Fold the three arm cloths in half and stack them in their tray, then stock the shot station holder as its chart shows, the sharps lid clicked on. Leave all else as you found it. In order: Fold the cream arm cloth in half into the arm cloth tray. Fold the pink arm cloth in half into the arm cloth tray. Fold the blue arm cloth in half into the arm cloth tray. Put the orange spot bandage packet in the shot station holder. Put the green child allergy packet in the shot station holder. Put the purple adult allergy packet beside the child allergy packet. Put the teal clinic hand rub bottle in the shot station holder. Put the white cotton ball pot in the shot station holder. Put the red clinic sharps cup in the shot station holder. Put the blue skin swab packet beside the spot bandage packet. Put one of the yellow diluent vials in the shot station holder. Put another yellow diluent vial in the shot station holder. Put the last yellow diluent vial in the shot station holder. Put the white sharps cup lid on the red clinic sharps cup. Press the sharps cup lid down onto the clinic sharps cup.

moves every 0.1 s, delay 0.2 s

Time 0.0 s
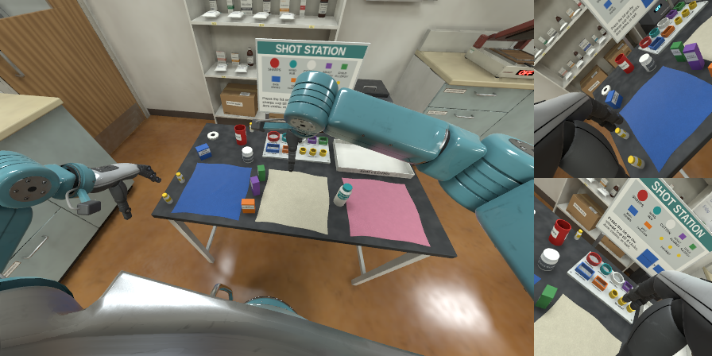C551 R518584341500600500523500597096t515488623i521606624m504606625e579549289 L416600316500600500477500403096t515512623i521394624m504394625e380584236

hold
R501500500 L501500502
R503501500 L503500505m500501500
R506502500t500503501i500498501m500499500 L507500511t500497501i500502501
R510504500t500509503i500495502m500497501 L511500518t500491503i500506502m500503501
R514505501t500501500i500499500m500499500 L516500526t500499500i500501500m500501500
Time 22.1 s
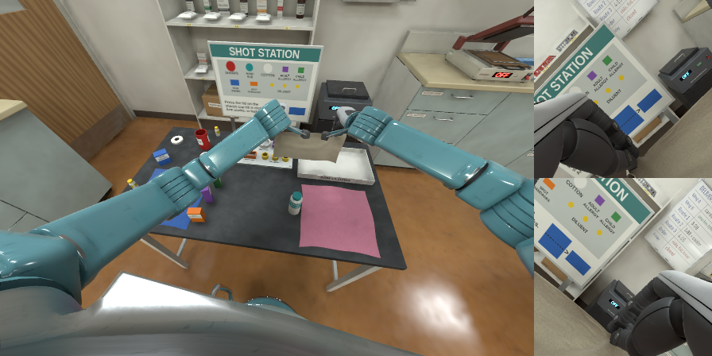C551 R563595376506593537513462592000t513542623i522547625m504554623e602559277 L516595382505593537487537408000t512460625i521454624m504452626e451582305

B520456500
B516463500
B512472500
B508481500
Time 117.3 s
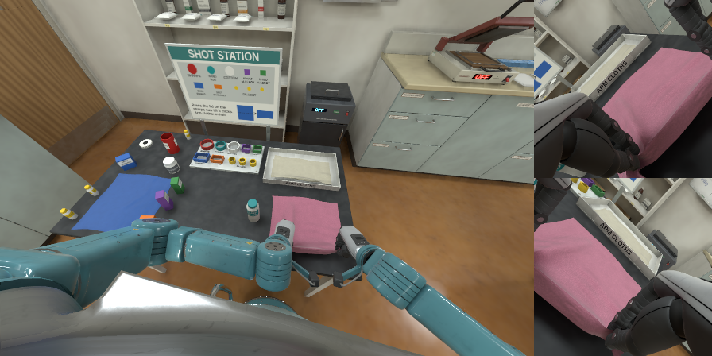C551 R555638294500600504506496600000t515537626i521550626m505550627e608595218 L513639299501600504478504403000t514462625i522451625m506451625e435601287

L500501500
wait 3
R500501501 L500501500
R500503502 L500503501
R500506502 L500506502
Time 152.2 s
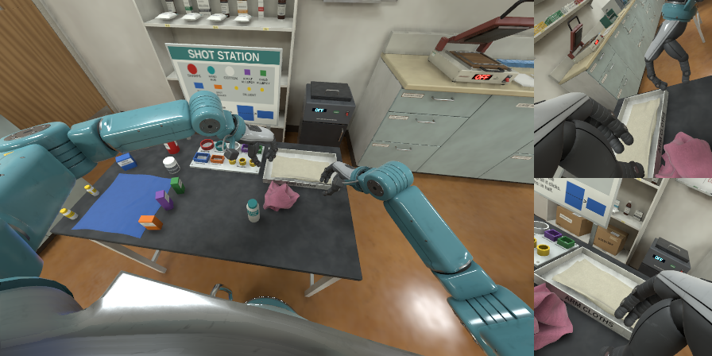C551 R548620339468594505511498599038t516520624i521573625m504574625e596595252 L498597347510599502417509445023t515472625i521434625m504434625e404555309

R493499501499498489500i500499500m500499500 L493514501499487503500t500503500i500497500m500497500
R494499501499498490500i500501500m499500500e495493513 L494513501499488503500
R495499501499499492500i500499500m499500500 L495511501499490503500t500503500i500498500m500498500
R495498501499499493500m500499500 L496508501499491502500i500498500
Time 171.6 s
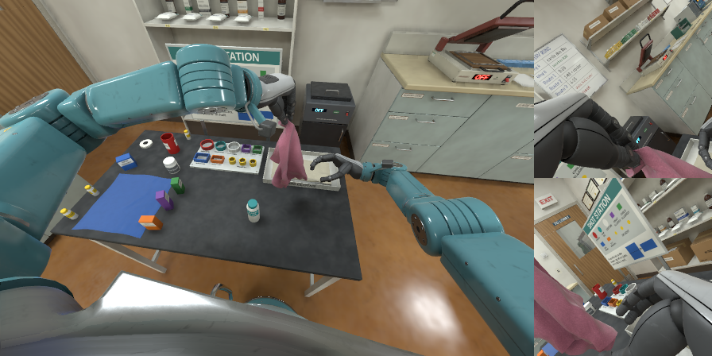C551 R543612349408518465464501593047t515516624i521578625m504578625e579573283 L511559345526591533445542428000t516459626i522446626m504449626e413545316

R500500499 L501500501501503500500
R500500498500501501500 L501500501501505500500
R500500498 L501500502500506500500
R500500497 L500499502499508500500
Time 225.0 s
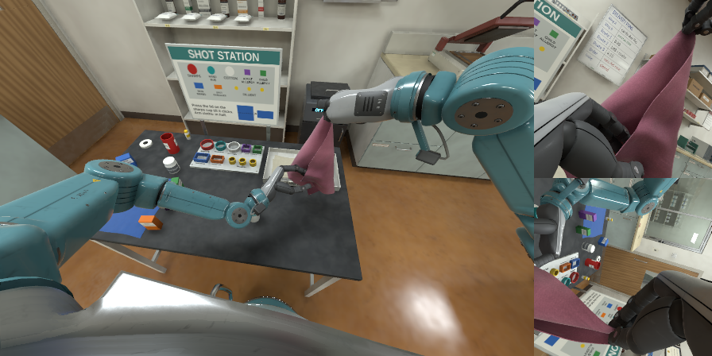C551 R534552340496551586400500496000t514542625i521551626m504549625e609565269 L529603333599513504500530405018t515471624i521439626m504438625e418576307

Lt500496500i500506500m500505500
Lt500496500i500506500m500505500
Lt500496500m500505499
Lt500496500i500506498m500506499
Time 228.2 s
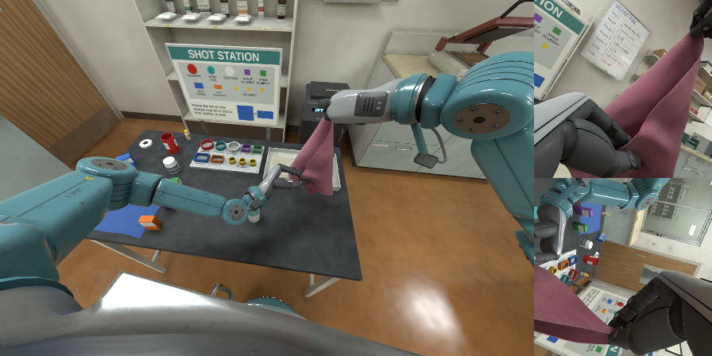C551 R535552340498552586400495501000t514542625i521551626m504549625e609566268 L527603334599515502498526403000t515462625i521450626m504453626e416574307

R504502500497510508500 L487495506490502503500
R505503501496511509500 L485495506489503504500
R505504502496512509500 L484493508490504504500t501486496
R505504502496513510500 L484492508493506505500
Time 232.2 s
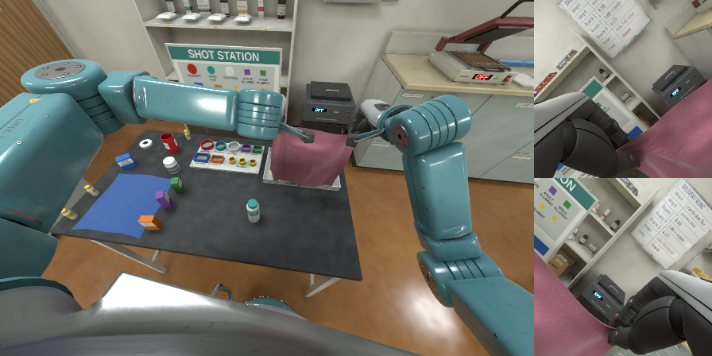C551 R559574349505593537512462592000t514542625i521551626m504549625e585590268 L506574356505593537487538408000t515461625i522450626m504454625e427535320

hold
hold
hold
hold
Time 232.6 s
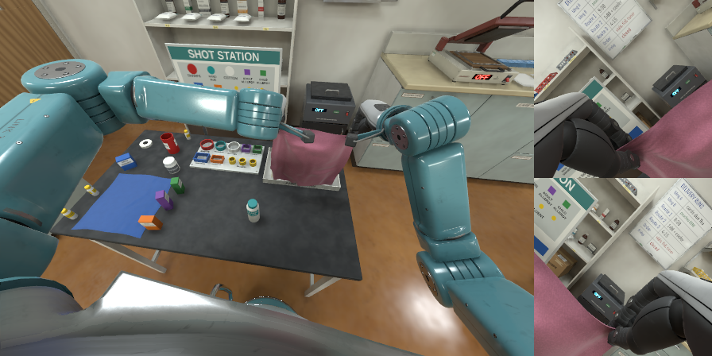C551 R559574349505593537512462592000t514542625i521551626m504549625e585590268 L506574356505593537487538408000t515461625i522450626m504454625e427535320

hold
R501501501 L500501501
R501502502 L500502502
R501503504 L500504504500499500500
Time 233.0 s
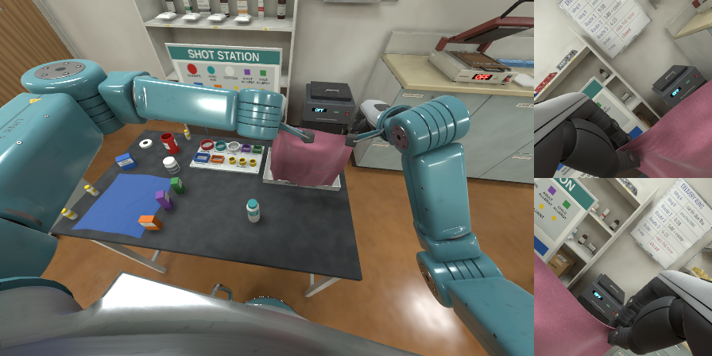C551 R559574349505593537512462592000t514542625i521551626m504549625e585590268 L506574356505593537487538408000t515461625i522450626m504454625e427535320

R501505506 L500505506
R501507509 L501507509
R502509511 L501508511
R502510513 L501510513
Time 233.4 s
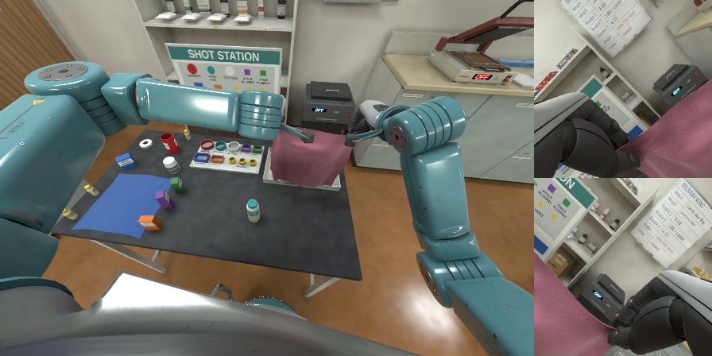C551 R559575350505593537512463592000t514542625i521551626m504549625e585590268 L506575357504593537488538408000t515461625i522450626m504454625e427536320

R502511515 L501511515500500499500e501503500
R503511517 L501512517
R503511519 L502512519
R503512519 L502513520
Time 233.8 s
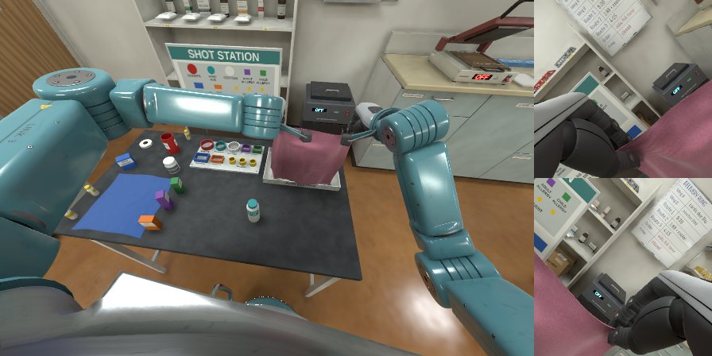C551 R560579356505593537512463592000t514542625i521551626m504549625e584590268 L507579363505593537488537408000t515461625i522450626m504454625e428538320

R503512520 L503512520
R503511520 L503511520
R502510520 L503510520
R502511520e500493507 L502511520
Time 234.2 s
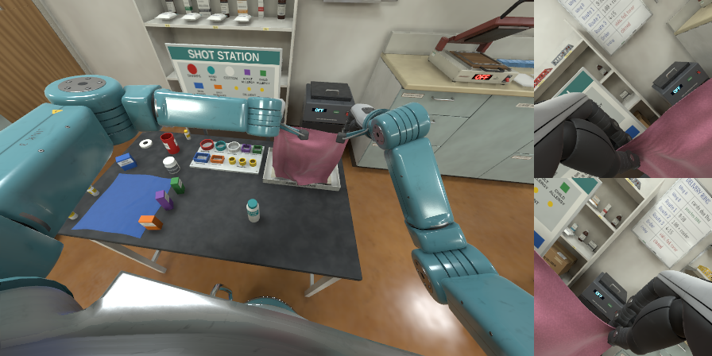C551 R561585364505593537512463592000t514542625i521551626m504549625e583589269 L508585371505593537488537408000t516461625i522450626m504454625e429541320

R502511520e504490507 L502511520
R504512519e506489507 L503512519
R503512518e502492506 L503512518
R502512517501500500500e498494506 L502512517
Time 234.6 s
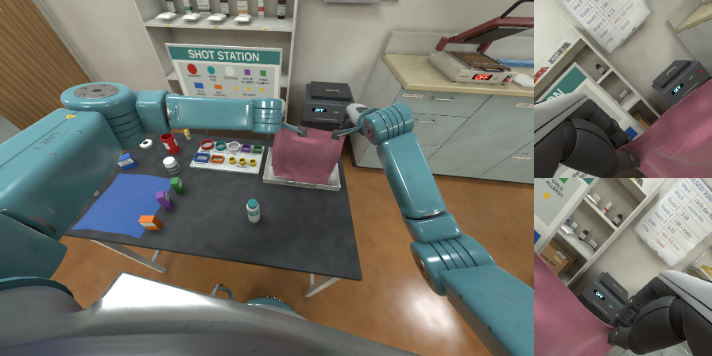C551 R562589372505593537512463592000t514542625i521551626m504549625e583586272 L509589380505593537488537408000t515461625i522450626m504454625e432544321

R501511517e499493506 L502511516501500500500
R502511514e501493506 L502510515
R503509512501500500500e501493505 L502509512501500500500
R502507510e499495504 L501507510
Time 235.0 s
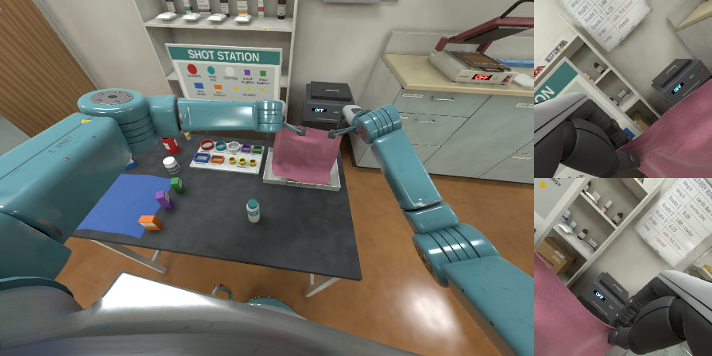C551 R563594379505593538512462592000t514542625i521551626m504549625e583583275 L510594386505593537488537408000t516461625i522450626m504454625e436547321

R501504508 L500505508
R500503505 L501504505
R500502503 L501502503
hold
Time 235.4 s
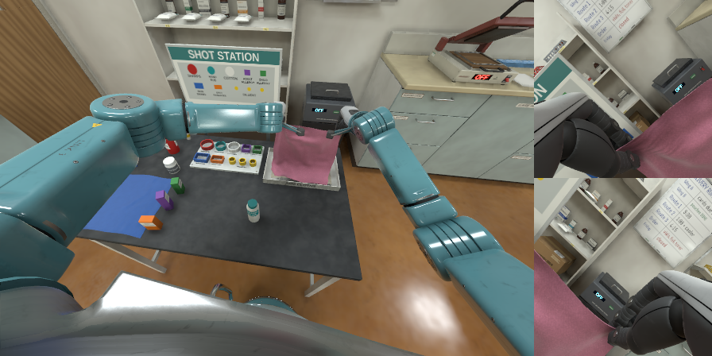C551 R564597384505592538512461591000t514542625i521551626m504549625e583581277 L510597392505592538488538408000t515461625i522450626m504454625e439548321

hold
R500500500
hold
hold
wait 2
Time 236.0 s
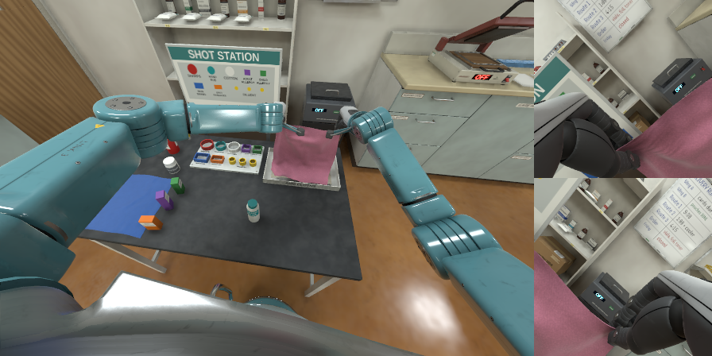C551 R564598385505592538512461591000t514542625i521551626m504549625e582580277 L511598392505592538488539408000t515461625i522450626m504454625e440549321

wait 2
R500499499 L500499499
R500498498 L500498499
R500496497 L500496497
R500494496 L499494496
R499492494 L499491494
R499490493499500500500 L499490493
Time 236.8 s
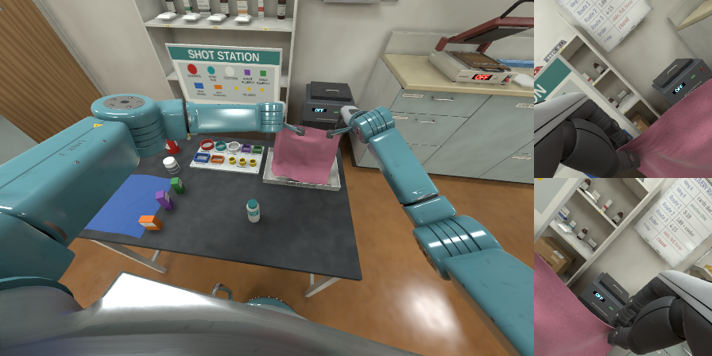C551 R564597384505592538512461591000t514542625i521551626m504549625e583581277 L511597391505592538488539408000t515461625i522450626m504454625e439548321

R499489492 L499489492499500500500e495490501
R499489493499500500500 L499489493
R499491494 L499491494
R499492495 L499493495
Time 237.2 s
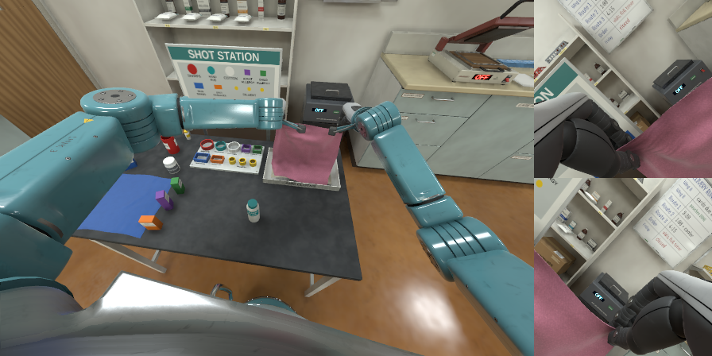C551 R564593382505592538512462592000t514542625i521551626m504549625e584580277 L510593389505592538488538408000t515461625i522450626m504454625e437546321

R500495497 L500495496
R500497498 L500497498
hold
hold
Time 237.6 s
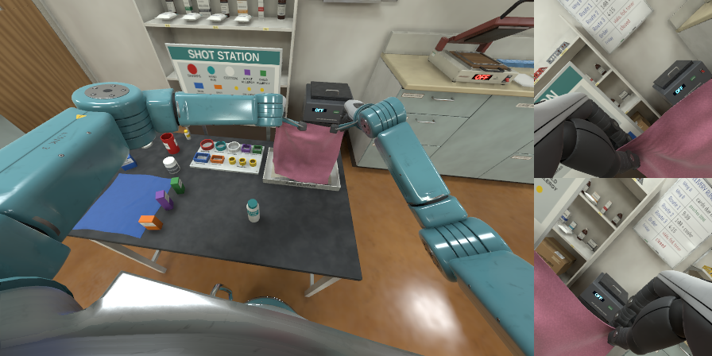C551 R563590379505593537512462592000t514542625i521551626m504549625e585580276 L510590386505593537488538408000t515461625i522450626m504454625e436544321

hold
hold
hold
hold
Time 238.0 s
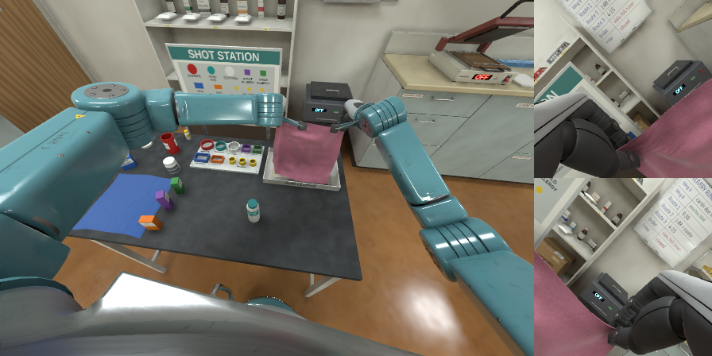C551 R563590379505593537512462592000t514542625i521551626m504549625e585580276 L510590386505593537488538408000t515461625i522450626m504454625e436544321

hold
R499499499 L500499499
R499498498 L499497498
R499496497 L498495497
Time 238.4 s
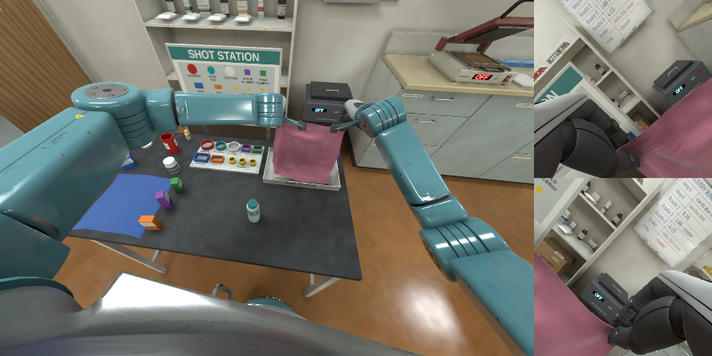C551 R563590379505593537512462592000t514542625i521551626m504549625e585580276 L510590386505593537488538408000t515461625i522450626m504454625e436544321

R498494495 L497494496
R497492493 L496492494
R496491492 L495491492
R495489491 L494489490
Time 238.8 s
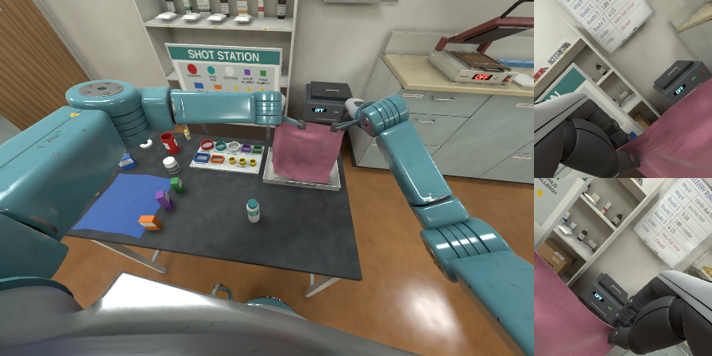C551 R563588378505593537512462592000t514542625i521551626m504549625e585580276 L509588385505593537488538408000t515461625i522450626m504454625e434543321

R493488490 L492488490
R489489490 L488489490
R485492491 L484492491
R481495492 L481495492e480494496
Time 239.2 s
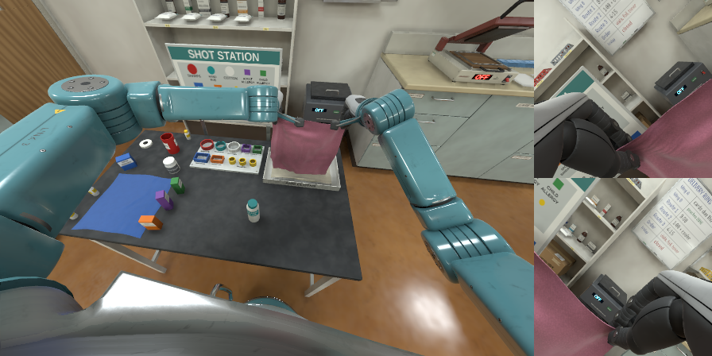C551 R560583374505593537512462592000t514542625i521551626m504549625e586580276 L506583381505593538488538408000t515461625i522450626m504454625e430541321

R479497493 L480498493499500500500e479495495
R480500496e497496504 L481501496e482498495
R483504499e502493504 L484504499
R491509504e501496503 L490509504
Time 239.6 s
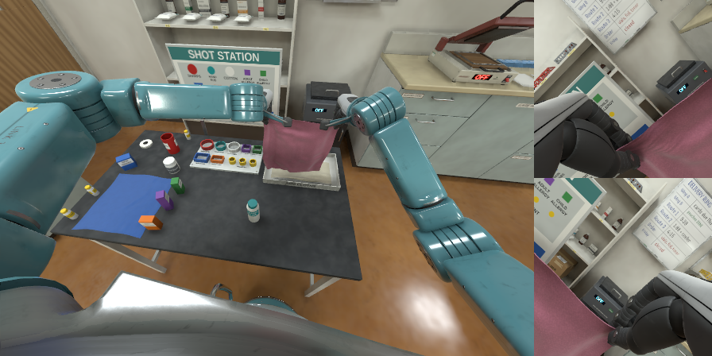C551 R552581370505593537512462592000t514542625i521551626m504549625e583581277 L498581378505593537488537408000t515461625i522450626m504454625e422539319

R496513508 L496513508
R500516512 L500516512
R503517514 L502516514
R506516514 L505516514
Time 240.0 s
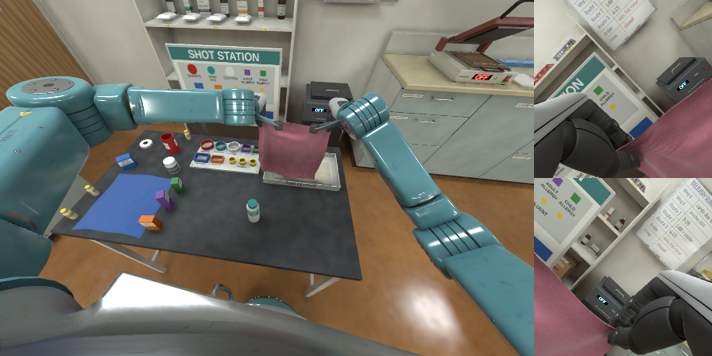C551 R549585373505593537512463592000t514542625i521551626m504549625e583580278 L494585380505593537488537408000t516461625i522450626m504454625e419540318

R508514514 L509514514
R511511514 L512512514
R514509514 L515510513
R517508512 L516508512
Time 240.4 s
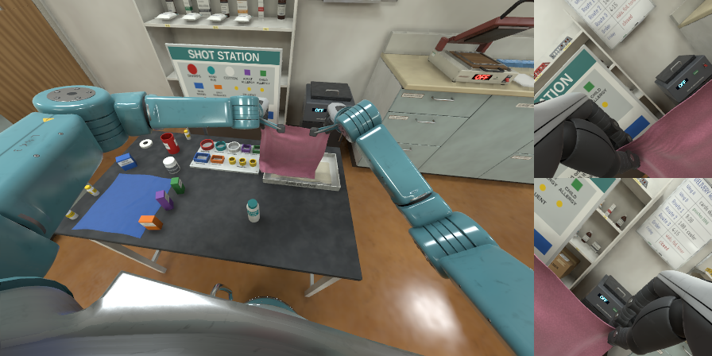C551 R551591378506593537512463592000t514542625i521551626m504549625e581580278 L496591385505593537488537408000t516461625i522450626m504454625e423544319

R518508510 L518507510501500500500e521502503
R519506506 L519506507
R519504504501500500500 L519504504
R517503503 L516503502501500500500
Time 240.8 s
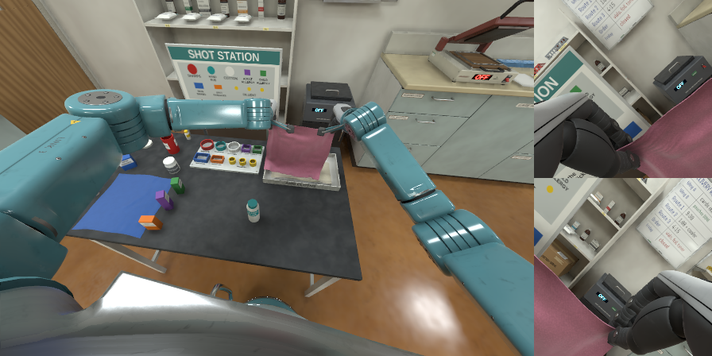C551 R557595383505593537512463592000t514542625i521551626m504549625e582579279 L503595390505593537488537408000t516461625i522450626m504454625e431546320

R514503502501500500500 L514502502
R512502501 L511502502
R510501501 L509501501501500499500
R506501501 L506501501
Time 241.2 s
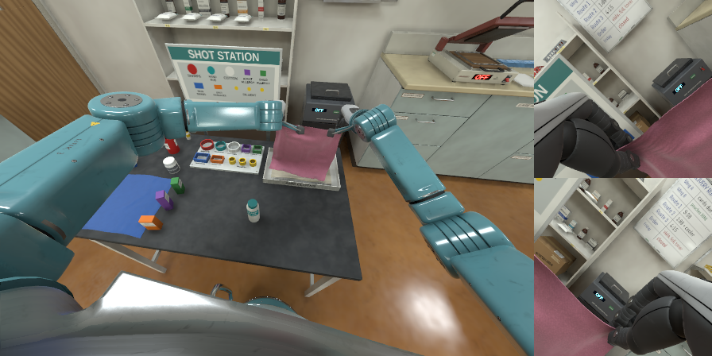C551 R565596384505592538512461591000t514542625i521551626m504549625e585578278 L511596392505592538488538408000t516461625i522450626m504454625e439548321

R503500500 L504500501
R501500500 L502500500
hold
hold
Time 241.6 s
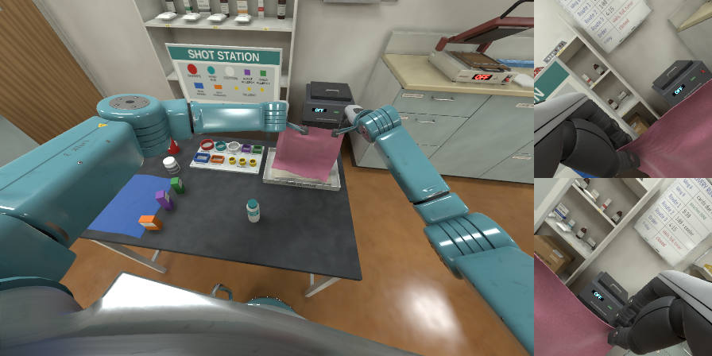C551 R567597385505592538512461591000t514542625i521551626m504549625e587578277 L513597392506592539488539409000t516461625i522450626m504454625e441548321

R500500500
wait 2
R500499499 L500499499
R499498498 L499498498
R498497496 L498497496
R497495494 L497495494
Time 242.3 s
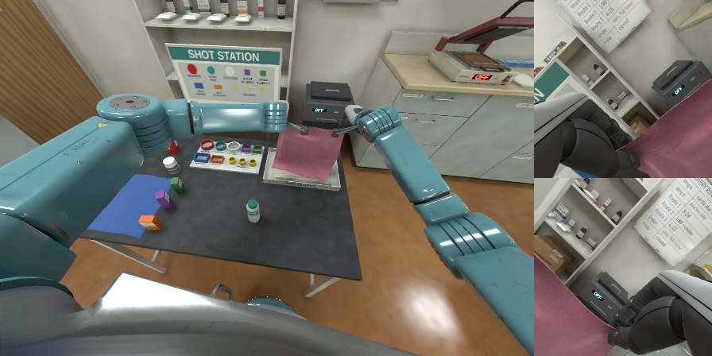C551 R567596384505592538512461591000t514542625i521551626m504549625e587578277 L513596392506592539488539409000t515461625i522450626m504454625e441548321

R497493492 L496493492499500501500
R496491490 L495491491
R494490488499500500500 L494489488e490491501
R493488486 L494488486e488490500
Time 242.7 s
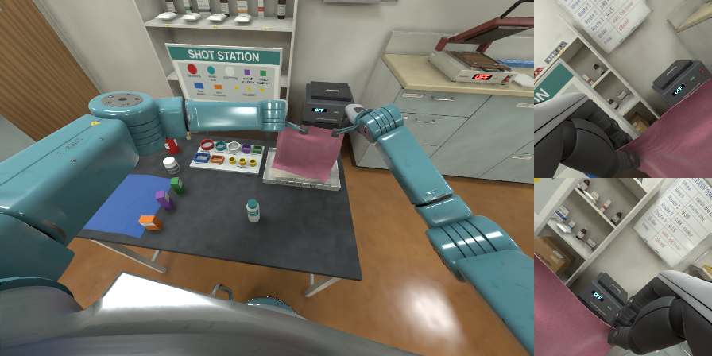C551 R566594382505592538512461591000t514542625i521551626m504549625e587579276 L512595389505592538488539409000t515461625i522450626m504454625e439547321

R492486485 L492486485499500500500
R493485485499500500500 L493485485
R493485485 L493485485
R493485485 L493485485
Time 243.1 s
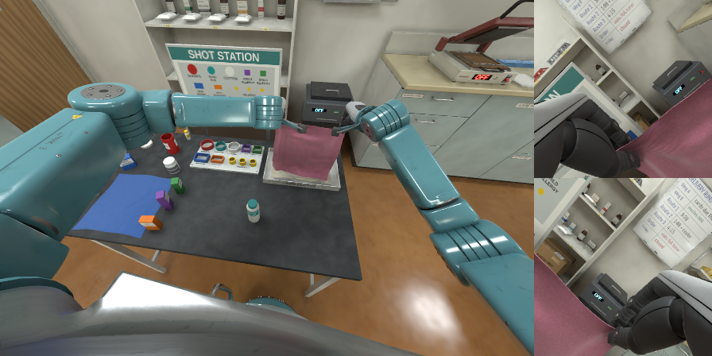C551 R563589376505592538512462592000t514542625i521551626m504549625e589580275 L509589383505593537488538408000t515461625i522450626m504454625e434544321

R494487484 L493487484
R494490484 L494491484
R495494485 L496494485
R496497486 L496496486e494495499
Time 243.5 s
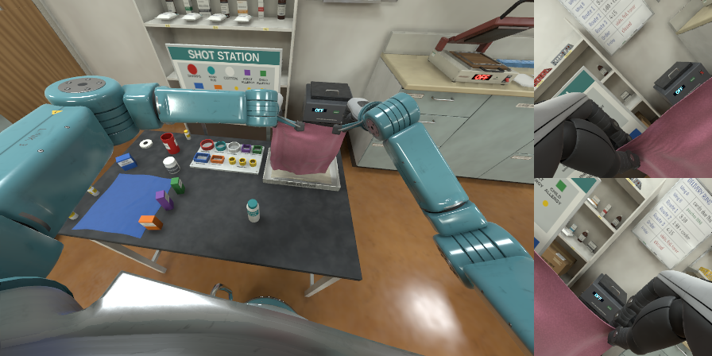C551 R561583369505593537512463592000t514542625i521551626m504549625e590580274 L506583376505593537488538408000t515461625i522450626m504454625e429541320

R497499488 L497498488e494495499
R497499491 L498499491
R498499494 L498500494
R499499496 L499500496
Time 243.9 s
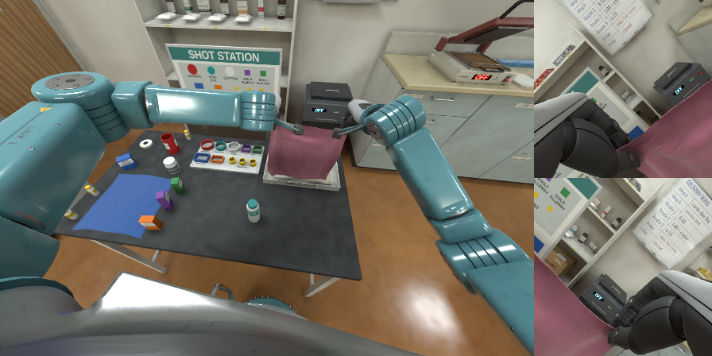C551 R559582364506593537512462592000t514542625i521551626m504549625e592581272 L505582371505593537488538408000t515461625i522450626m504454625e426540320

hold
hold
hold
hold
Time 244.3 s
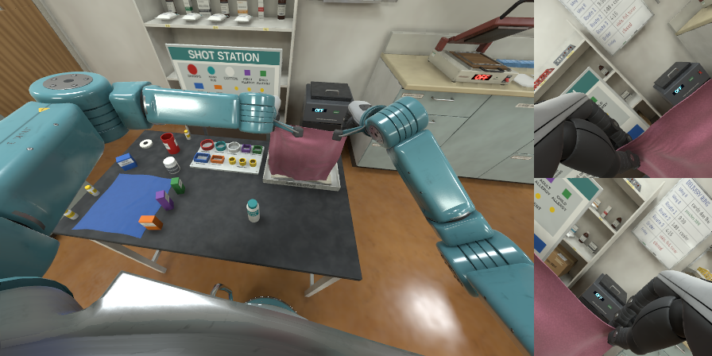C551 R559582362506593537512463592000t514542625i521551626m504549625e592582271 L504582370505593537488538408000t516461625i522450626m504454625e426539320

hold
hold
hold
hold
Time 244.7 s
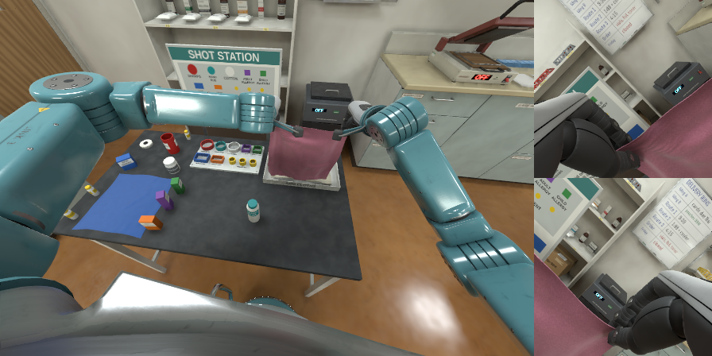C551 R559582362505593537512463592000t514542625i521551626m504549625e592582271 L504582370505593537488537408000t515461625i522450626m504454625e426540320

hold
hold
hold
hold
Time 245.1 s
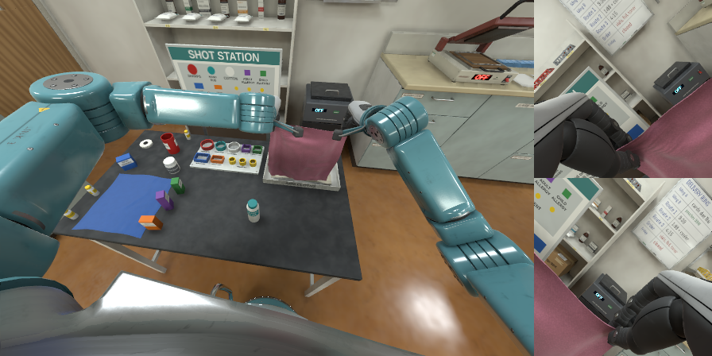C551 R559582362505593537512463592000t514542625i521551626m504549625e592582271 L504582370505593537488537408000t515461625i522450626m504454625e426540320

hold
hold
hold
hold
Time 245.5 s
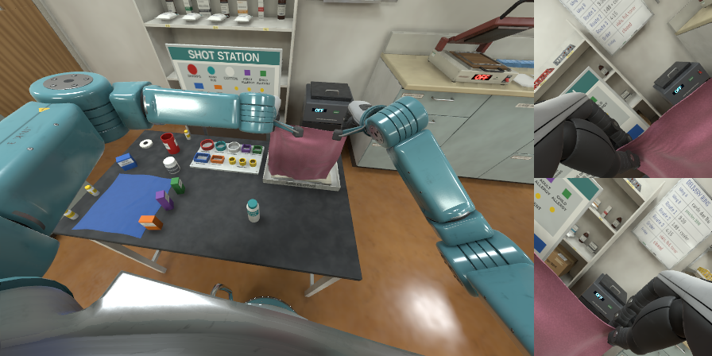C551 R558582362505593537512463592000t514542625i521551626m504549625e592582271 L504582370505593537488537408000t516461625i522450626m504454625e426540320

hold
hold
hold
hold
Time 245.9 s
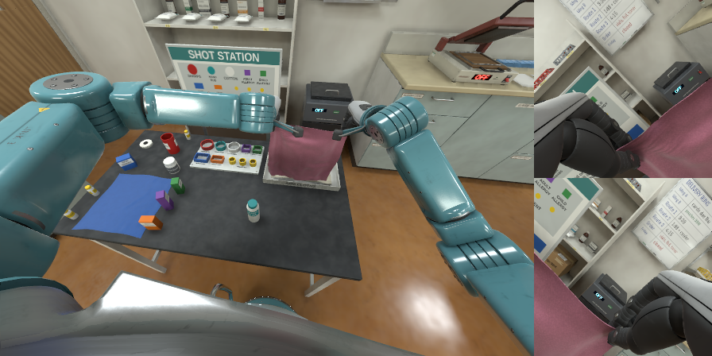C551 R558582362505593537512463592000t514542625i521551626m504549625e592582271 L504582370505593537488537408000t516461625i522450626m504454625e426540320

hold
hold
hold
R499500501 L499500500
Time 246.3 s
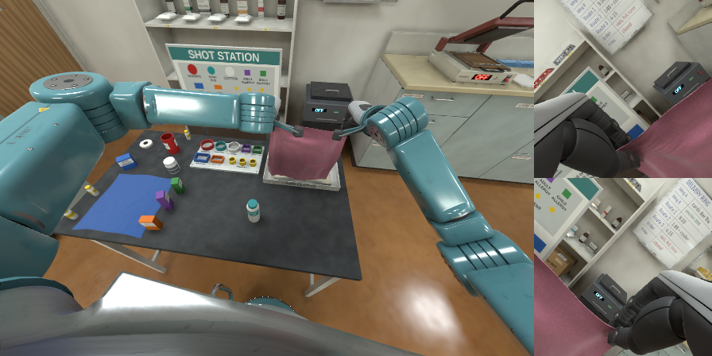C551 R558582362505593537512463592000t514542625i521551626m504549625e592582271 L504582370505593537488537408000t516461625i522450626m504454625e426540320

R497500502 L497500500
R495500503 L495500499
R494500504 L493499499
R492499506 L491499499
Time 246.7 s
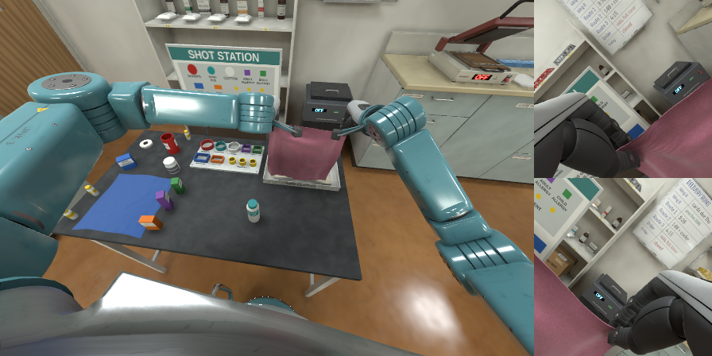C551 R558582363505593537512463592000t514542625i521551626m504549625e591582272 L503582370505593537488537408000t516461625i522450626m504454625e425540320

R489499508 L489499499
R487499509 L487500498
R486500510 L485500498
R486502512 L486502500
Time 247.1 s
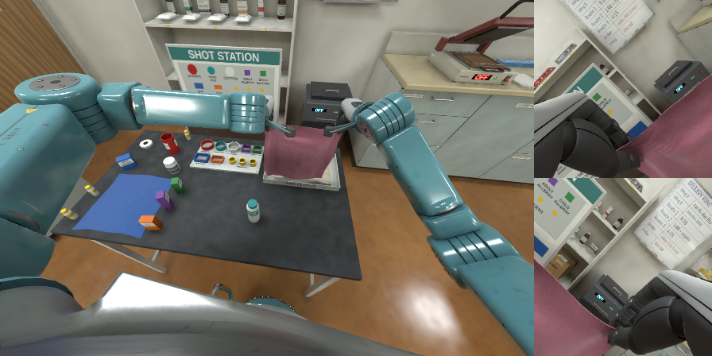C551 R554581366505593537512463592000t514542625i521551626m504549625e588581274 L499581369505593537488537408000t516461625i522450626m504454625e422540319

R488505513 L488505503
R493510514 L493510506
R498514514 L497514509e500504500
R502516514 L501516510e503506501
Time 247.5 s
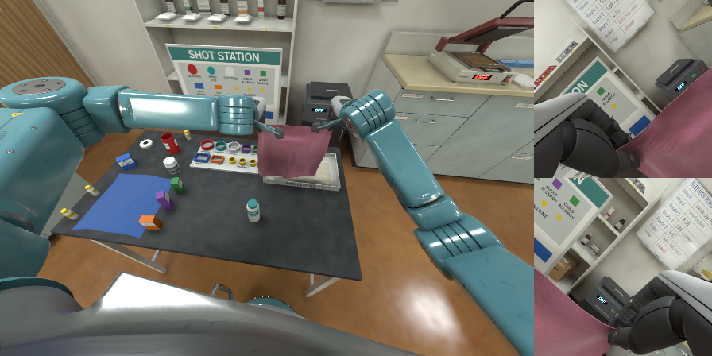C551 R549582370506593537512463592000t514542625i521551626m504549625e583580278 L495582369505593537488537408000t516461625i522450626m504454625e416540317

R503516514 L503516511e506506502
R505515514 L506515512
R509513513 L509513513
R513511513 L513511513
